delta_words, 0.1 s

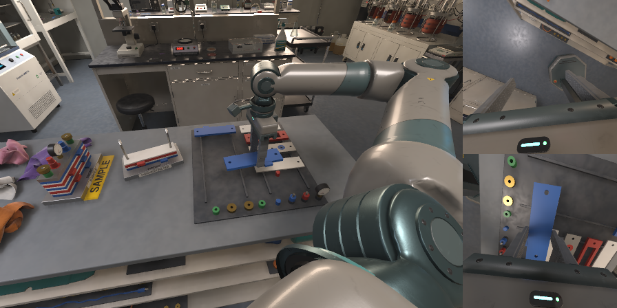R 85 459 488, 1 100 0, -25 1 97, 55. L -502 197 -101, 1 100 0, 73 0 69, 128. Base. Head -43 42. Camera 577, 0 68 74, 100 0 0

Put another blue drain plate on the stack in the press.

R left 72 up 19 away 11 ccw 2 close 13 L right 0 tipaway 0 B500500500 E501500
